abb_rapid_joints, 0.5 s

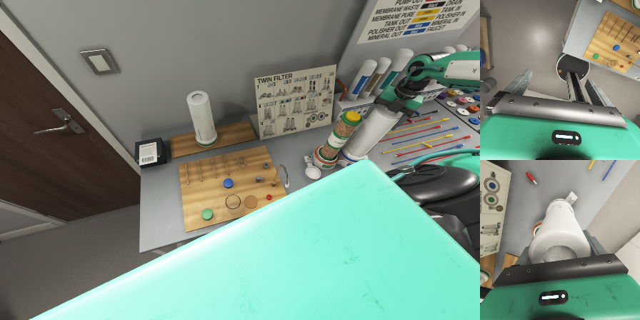R joints 32 108 -60 95 -75 62 49, 340 -724 257, 0 0 -100, -88 -47 0, 88. L joints -10 129 33 123 132 -83 46, 402 299 549, 0 0 -100, 0 -100 0, 110. Torso joints 833. Base. Head -25 57. Camera 115 -29 751, 50 -24 -84, -43 -90 0
T_ROB_R: MoveAbsJ [31.5,108.5,-60.3,95.0,-74.7,62.4,49.2], vmax, fine, tool0;
T_ROB_R: g_MoveTo 88.3;
T_ROB_L: MoveAbsJ [-10.5,129.1,33.3,123.0,132.1,-83.5,46.0], vmax, fine, tool0;
T_ROB_L: g_MoveTo 110.0;
Set_torso [832.8];
Set_base [0.0,0.0,0.0];
Set_head [-25.5,56.7];

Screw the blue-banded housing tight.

T_ROB_R: MoveAbsJ [30.5,108.5,-60.3,95.2,-75.0,61.4,57.8], vmax, fine, tool0;
T_ROB_R: g_MoveTo 78.4;
T_ROB_L: MoveAbsJ [-10.5,129.3,33.4,122.9,132.2,-83.5,46.0], vmax, fine, tool0;
Set_base [0.1,0.1,0.0];
Set_head [-25.4,56.6];
